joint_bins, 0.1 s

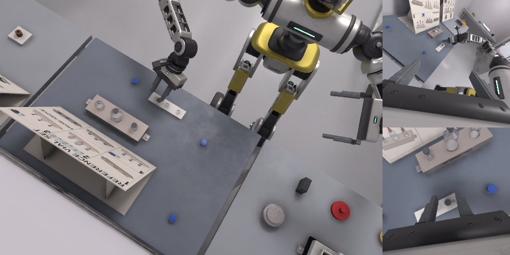R joints 53 79 -61 125 -132 74 70, 443 -363 73, 53 -19 -83, -34 -94 0, 39. L joints 58 48 -14 110 -62 88 0, 391 151 340, 8 -89 -45, -89 -26 36, 110. Torso joints 385. Base. Camera 920 -131 1088, -38 -6 -92, -43 89 12

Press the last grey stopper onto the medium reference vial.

127 128 127 129 126 128 130 90 128 128 128 128 128 128 128 255 128 128 128 128
